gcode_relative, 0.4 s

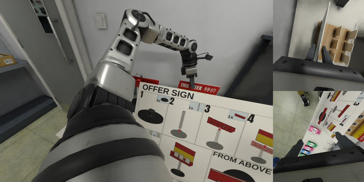R 404 10 354, 0 0 -100, 0 100 0, 110. L 527 413 145, 29 -24 -93, -65 -76 0, 22. Base. Head 71 36. Camera 69 83 434, 27 77 -58, 94 -33 0

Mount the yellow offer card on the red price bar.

T2 G91 G1 X0.1 Y-0.2 Z-0.8 A0.0 B0.0 C0.0 S0.4
